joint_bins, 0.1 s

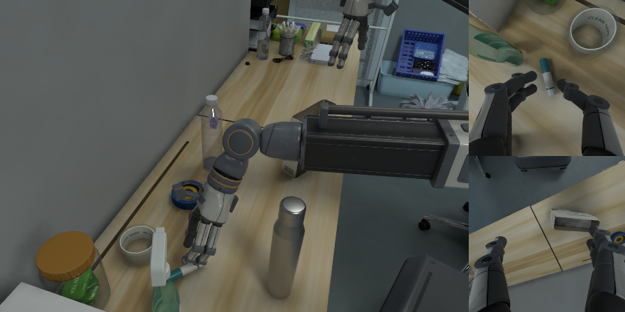R joints -19 112 193 0 -112 -71, 588 18 304, 0 0 -100, 0 100 0, 126, tips 0 -75 146, 12 74 147, -12 74 147. L joints 28 86 184 -22 -67 118, 614 564 60, 13 45 -88, 79 -58 -18, 31, tips 0 25 146, 12 -24 147, -12 -23 146. Torso joints 462. Camera 278 877 628, 48 -64 -60, -78 -62 3

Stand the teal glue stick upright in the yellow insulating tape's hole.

128 128 128 128 128 128 255 128 128 128 128 128 128 128 128 128 128 125 128 129 131 129 63 128 128 128 128 128 128 128 128 128 128
